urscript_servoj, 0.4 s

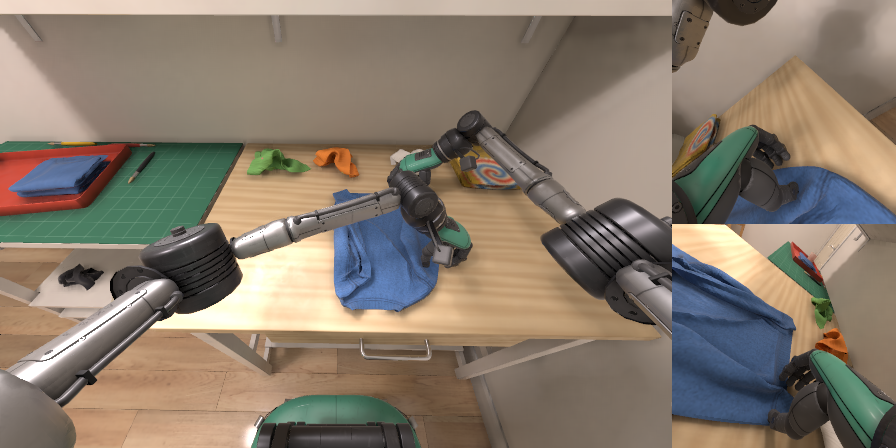R joints 77 26 -51 41 90 -78 -74, 661 -202 24, 1 0 -100, 21 98 0, 43, tips 15 18 124, 21 76 125, 4 76 125, -13 76 122, -28 79 110. L joints 72 -1 -76 79 66 -61 -12, 430 -225 23, 0 0 -100, -8 100 0, 32, tips 15 -23 124, 21 -70 126, 4 -70 125, -13 -71 121, -28 -73 110. Torso joints 191. Base. Head 0 38. Camera 168 0 453, 66 0 -75, 0 -100 0
servoj([1.3479, 0.4487, -0.8911, 0.7185, 1.5795, -1.3661, -1.2835]) # right
rq_move(140) # right
set_thumb([0.015, 0.018, 0.124]) # right
set_index([0.021, 0.076, 0.125]) # right
set_middle([0.004, 0.076, 0.125]) # right
set_ring([-0.013, 0.076, 0.122]) # right
set_little([-0.028, 0.079, 0.110]) # right
servoj([1.2602, -0.0155, -1.3185, 1.3851, 1.1514, -1.0727, -0.2126]) # left
rq_move(171) # left
set_thumb([0.015, -0.023, 0.124]) # left
set_index([0.021, -0.070, 0.126]) # left
set_middle([0.004, -0.070, 0.125]) # left
set_ring([-0.013, -0.071, 0.121]) # left
set_little([-0.028, -0.073, 0.110]) # left
set_torso([0.191])
set_base([0.000, 0.000, 0.0000])
set_head([0.0009, 0.6624])

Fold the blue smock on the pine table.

servoj([1.3423, 0.4292, -0.8890, 0.6749, 1.5763, -1.3537, -1.3162]) # right
set_middle([0.004, 0.075, 0.125]) # right
servoj([1.2431, -0.0205, -1.3276, 1.3630, 1.1441, -1.0527, -0.2299]) # left
set_middle([0.004, -0.070, 0.126]) # left
